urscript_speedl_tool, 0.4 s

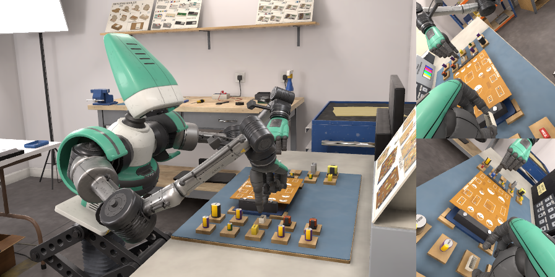R 120 367 987, 1 100 3, 36 -3 93, 21, tips 15 21 124, 15 72 125, 6 43 74, -10 40 66, -21 39 60. L 186 352 1321, -1 100 -3, 36 3 93, 9, tips 15 -30 124, 15 -64 125, 6 -44 66, -10 -40 58, -22 -40 53. Base. Camera 1282, -1 20 98, 100 3 0

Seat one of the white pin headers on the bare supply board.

speedl(in_tool([0.000, 0.000, 0.000, 0.00, 0.00, 0.00]), a=5) # right
rq_move(199) # right
set_thumb([0.000, 0.000, 0.000]) # right
set_index([0.000, 0.000, 0.000]) # right
set_middle([0.000, 0.000, 0.000]) # right
set_ring([0.000, 0.000, 0.000]) # right
set_little([0.000, 0.000, 0.000]) # right
speedl(in_tool([0.071, -0.133, 0.025, 0.00, 0.00, 0.00]), a=5) # left
rq_move(255) # left
set_thumb([0.000, 0.000, 0.000]) # left
set_index([0.000, 0.000, 0.000]) # left
set_middle([0.000, -0.003, -0.005]) # left
set_ring([0.000, -0.002, -0.003]) # left
set_little([-0.001, -0.004, -0.004]) # left
set_base([0.000, 0.000, 0.000])
